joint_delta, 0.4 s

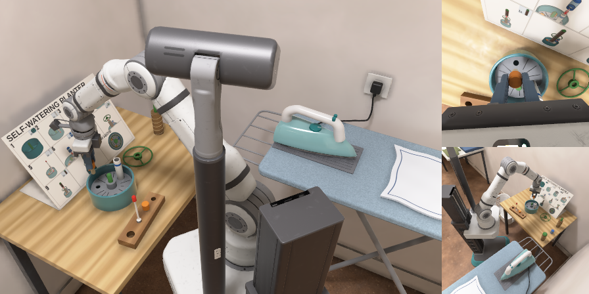R joints -34 35 96 3 46 -33, 534 328 158, 1 6 -100, 91 -42 -1, 22. Torso joints 481. Base. Camera -537 329 1107, 68 -29 -67, -40 -91 -1

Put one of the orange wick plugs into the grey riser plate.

R500513511500469499478 B500500500
